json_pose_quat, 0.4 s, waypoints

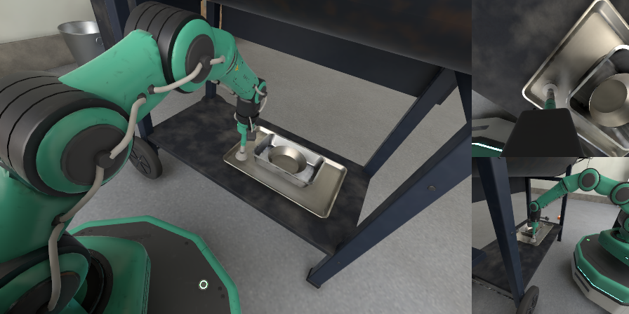R 482 -366 227, 7 -5 -100, 0 -100 5, 40. Camera -49 -187 770, 68 -20 -70, -18 -98 11
{"arm": {"position": [0.482, -0.366, 0.227], "rotation": [0.025, 0.999, -0.002, 0.035], "gripper": 0.040}}

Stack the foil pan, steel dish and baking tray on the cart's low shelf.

{"arm": {"position": [0.482, -0.366, 0.203], "rotation": [0.027, 0.999, -0.002, 0.037]}}
